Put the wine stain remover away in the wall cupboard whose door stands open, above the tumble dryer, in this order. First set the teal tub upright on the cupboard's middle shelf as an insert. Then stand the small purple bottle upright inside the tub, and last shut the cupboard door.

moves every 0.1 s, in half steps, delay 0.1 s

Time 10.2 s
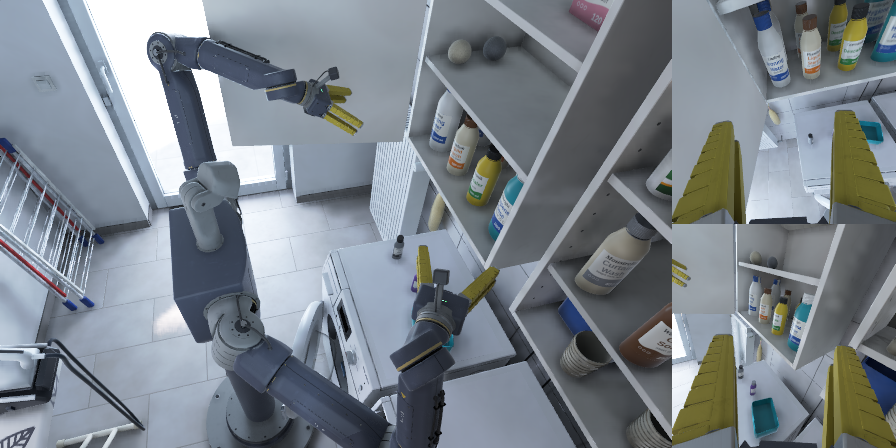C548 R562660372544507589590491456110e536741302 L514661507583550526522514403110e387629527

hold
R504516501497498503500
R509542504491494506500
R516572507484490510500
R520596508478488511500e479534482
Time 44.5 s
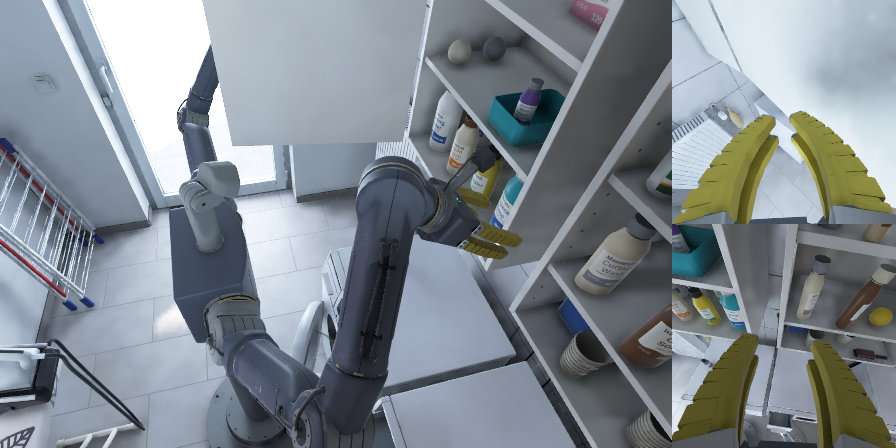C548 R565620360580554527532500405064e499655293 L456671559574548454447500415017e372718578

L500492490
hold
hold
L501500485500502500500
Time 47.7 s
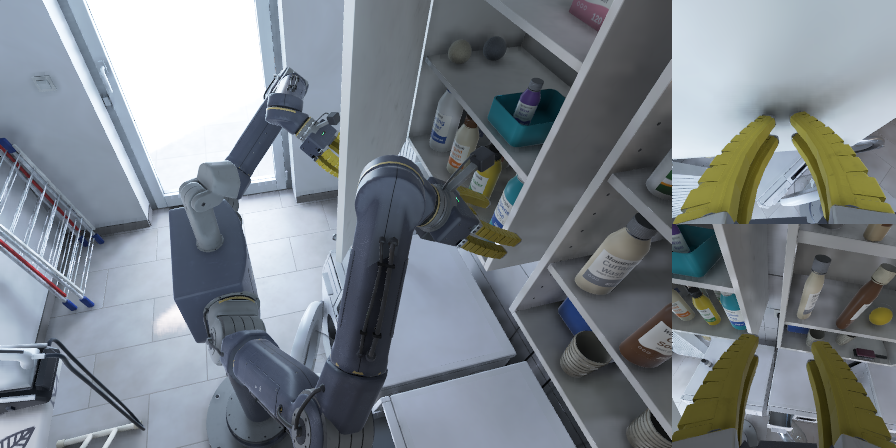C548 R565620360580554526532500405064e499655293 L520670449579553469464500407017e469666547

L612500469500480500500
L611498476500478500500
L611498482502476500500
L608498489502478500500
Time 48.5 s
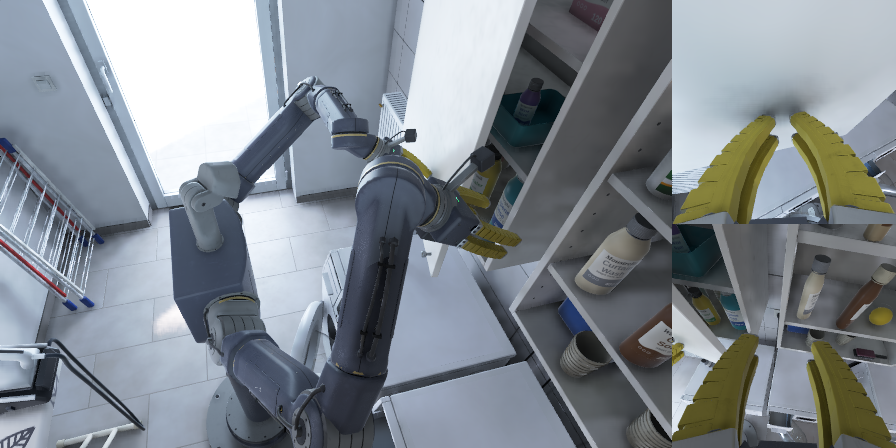C548 R565620360580554526532500405064e499655293 L562670441583555494492500400017e486661522

L566500511500484500500
L556500511500486500500
L548500511500488500500
L537500508500490500500
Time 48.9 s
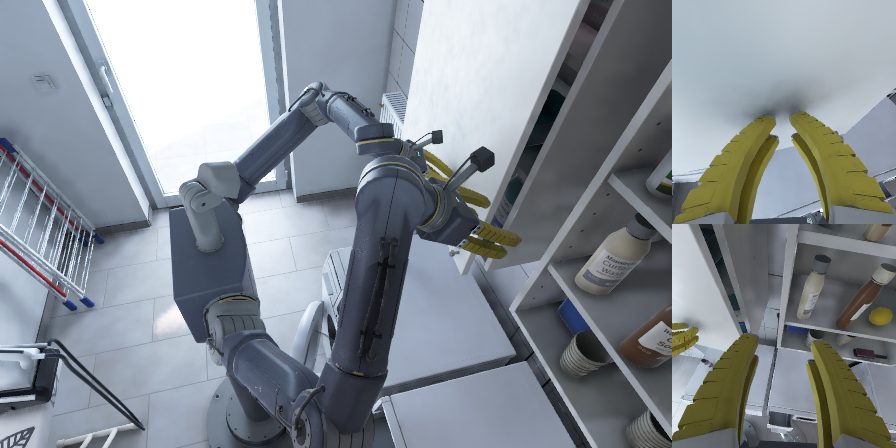C548 R565620360580554526532500405064e499655293 L575670442583556502503500400017e490661514

L529498508500492498500
L515498505
hold
hold
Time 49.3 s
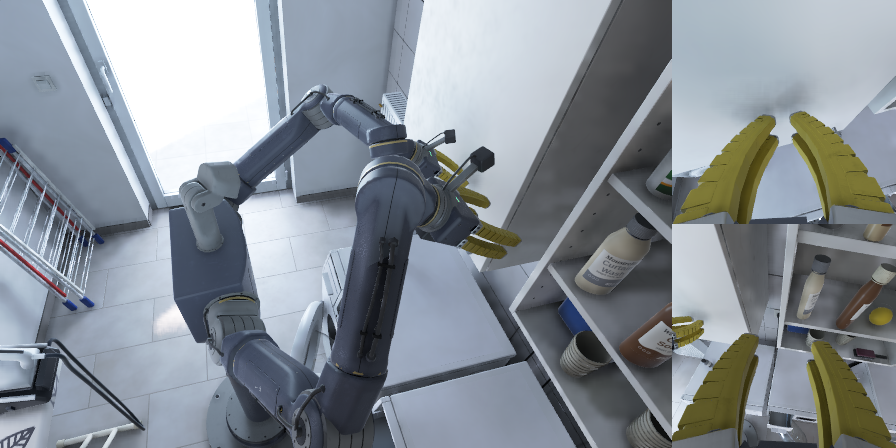C548 R565620360580554526532500405064e499655293 L580669443583555506507500400017e491661512

hold
L474500496500500500508
L448502490500500500534
L423504485
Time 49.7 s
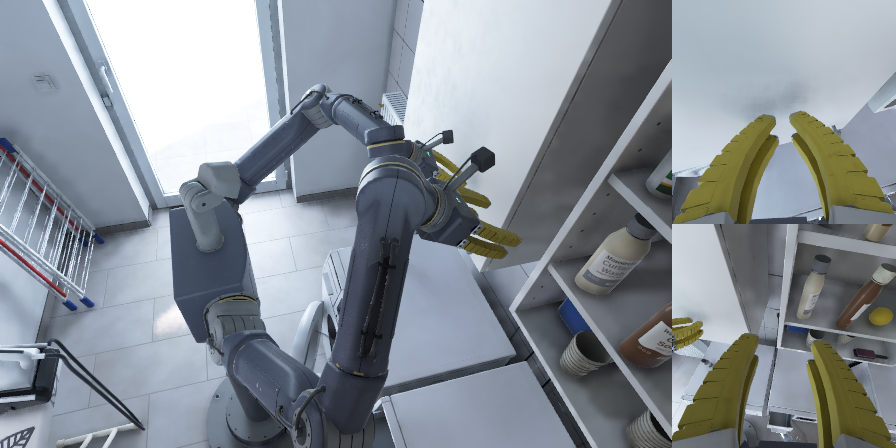C548 R565620360580554526532500405064e499655293 L575670442583555506507500400021e489659514

L414510485500500502540
L411516488500500502540
L413520488500500502540
L428518492500500500540
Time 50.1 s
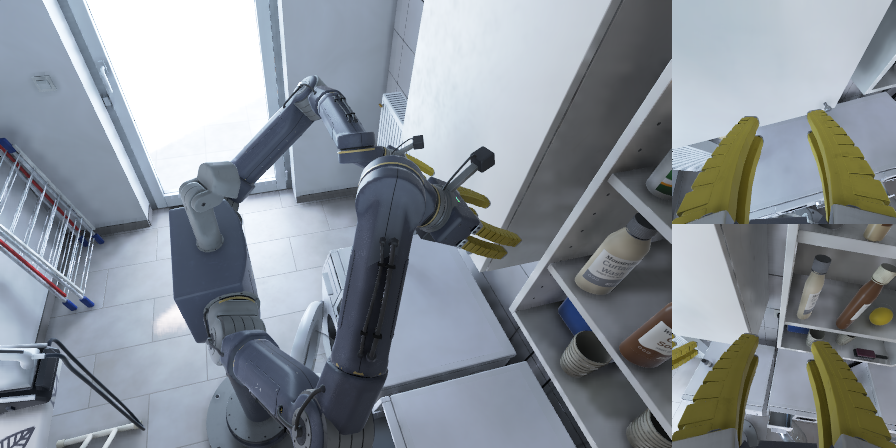C548 R565620360580554527532500405064e499655293 L558672439584555506507500400073e484655517

L447516494499500502537
L472510496
hold
L500500500
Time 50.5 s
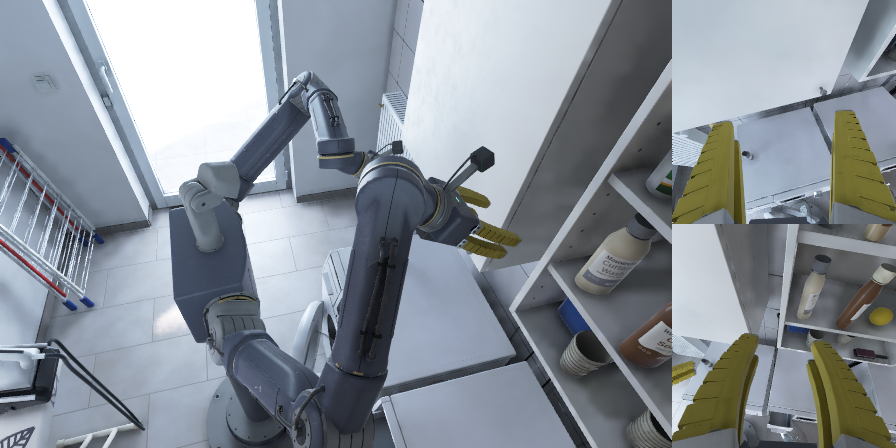C548 R565620360580554526532500405064e499655293 L550675439583555505507500400110e482654519

hold
hold
hold
hold
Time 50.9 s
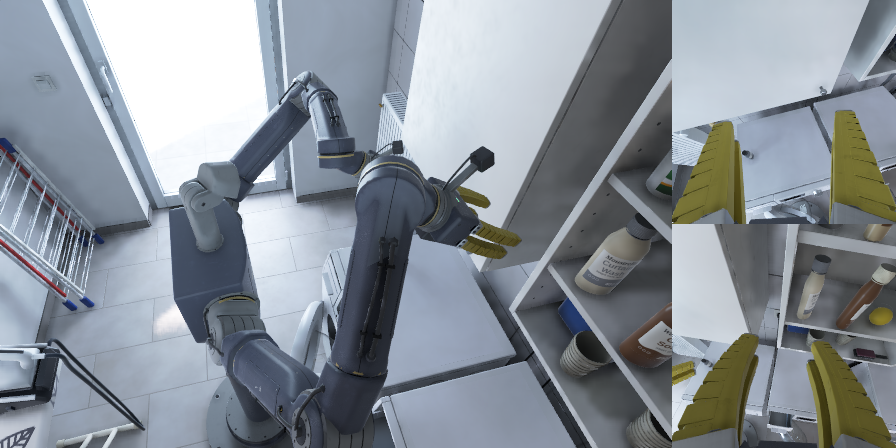C548 R565620360580554526532500405064e499655293 L550675439583556505507500400110e482654519

hold
hold
hold
hold
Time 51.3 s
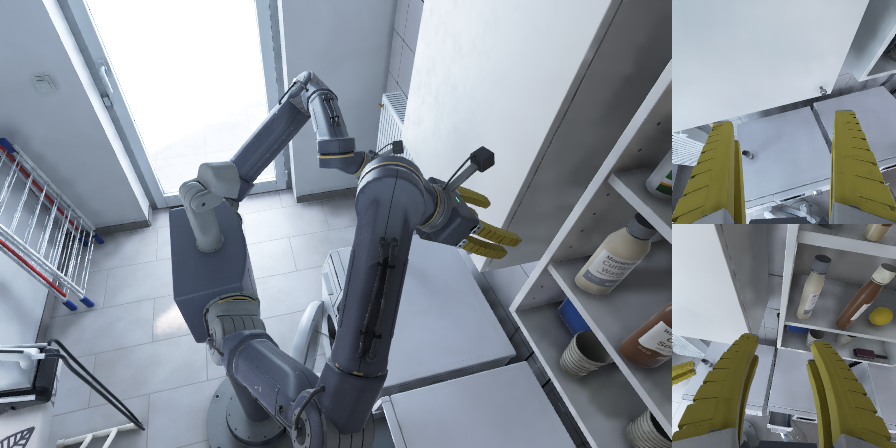C548 R565620360580554526532500405064e499655293 L550675439583556505507500400110e482654519

done
